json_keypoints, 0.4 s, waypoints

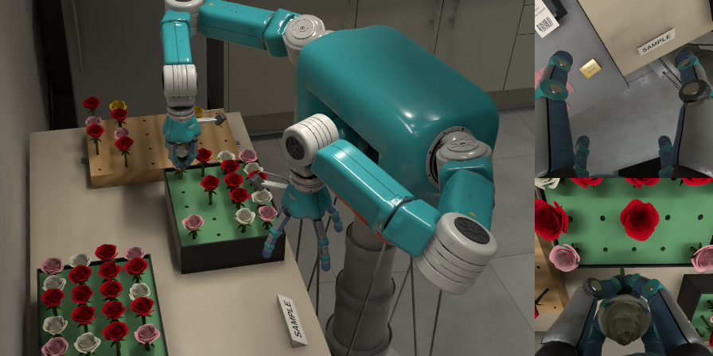R 361 -271 151, 0 0 -100, 88 47 0, 1, tips 0 -6 124, 6 0 124, 0 8 123, -9 0 123. L 349 228 305, 0 0 -100, 0 -100 0, 126, tips 0 73 123, 73 0 123, 0 -73 123, -73 0 123. Base. Camera 951 1118 1259, -40 -68 -61, -87 49 3
{"right": {"points": [360.9, -270.9, 270.8, 352.1, -276.0, 150.7, 370.7, -266.0, 150.8], "thumb": [0.0, -6.2, 123.8], "index": [5.9, 0.0, 124.0], "middle": [0.0, 8.3, 123.5], "ring": [-9.5, 0.0, 122.7]}, "left": {"points": [350.0, 227.7, 424.9, 349.4, 154.7, 304.9, 349.4, 300.8, 304.9], "thumb": [0.0, 72.7, 123.1], "index": [72.8, 0.0, 123.1], "middle": [0.0, -72.8, 123.1], "ring": [-72.8, 0.0, 123.1]}, "base": [0.0, 0.0, 0.000]}

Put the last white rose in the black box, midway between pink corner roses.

{"right": {"points": [364.0, -250.7, 238.4, 355.8, -255.1, 118.3, 373.5, -245.7, 118.5], "thumb": [0.0, 4.4, 117.3], "index": [-9.8, 0.0, 114.2], "middle": [0.0, -6.2, 115.9], "ring": [2.6, 0.0, 115.9]}, "left": {"points": [349.8, 227.5, 425.1, 349.2, 154.4, 305.1, 349.2, 300.5, 305.0]}}
